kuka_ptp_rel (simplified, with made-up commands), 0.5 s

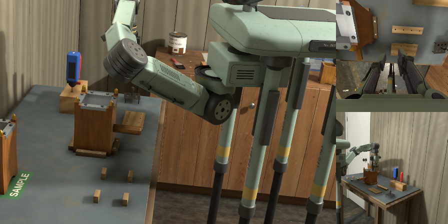R joints -25 115 61 119 53 100 -92, 472 -238 225, 0 1 -100, -21 -98 0, 30. Torso joints 619. Base. Camera 743 1423 816, -24 -89 -39, -97 21 10

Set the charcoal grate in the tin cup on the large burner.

PTP_REL {A1 20.52, A2 -2.10, A3 10.09, A4 -5.98, A5 7.80, A6 -3.38, A7 -12.15}
